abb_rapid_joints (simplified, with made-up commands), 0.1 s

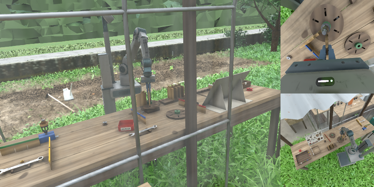R joints 48 30 -38 112 24 47 6, 147 -450 996, -1 1 -100, 96 -27 -1, 7. Torso joints 572. Base. Camera -288 -1989 1464, 22 93 -29, 96 -25 -9
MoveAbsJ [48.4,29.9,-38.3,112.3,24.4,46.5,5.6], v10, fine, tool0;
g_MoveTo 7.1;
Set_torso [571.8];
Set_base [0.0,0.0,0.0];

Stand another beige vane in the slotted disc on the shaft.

MoveAbsJ [49.2,30.6,-37.3,112.6,25.6,45.4,4.6], v40, fine, tool0;
g_MoveTo 0.1;
